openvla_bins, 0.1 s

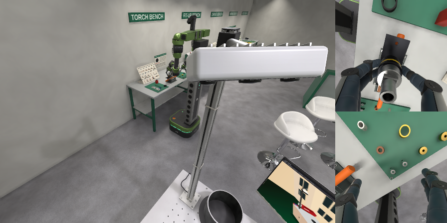R 292 -739 2665, -1 81 59, 94 -20 28, 126, tips 0 -75 146, 12 74 147, -12 74 147. L 24 -638 2463, 0 81 58, -87 -29 40, 38, tips 0 27 144, 12 -28 146, -12 -29 147. Base. Camera 1866, 1 -81 -59

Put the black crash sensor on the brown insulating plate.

128 128 128 128 128 128 255 128 128 128 128 128 128 128 128 128 143 125 133 127 129 127 47 128 128 128 128 128 128 128 128 128 128 128 128
